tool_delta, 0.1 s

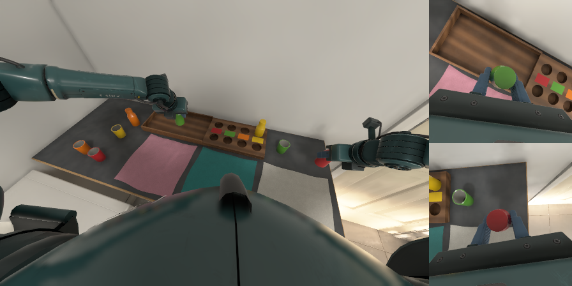R 397 419 276, 7 86 51, 99 -1 -12, 38. L -152 397 466, 2 86 51, 100 0 -4, 38. Base. Head 6 52. Camera 530, 0 78 62, 100 0 0

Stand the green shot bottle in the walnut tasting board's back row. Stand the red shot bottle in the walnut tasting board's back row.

R502499491500500500496 L507544504496500506496 B500500500
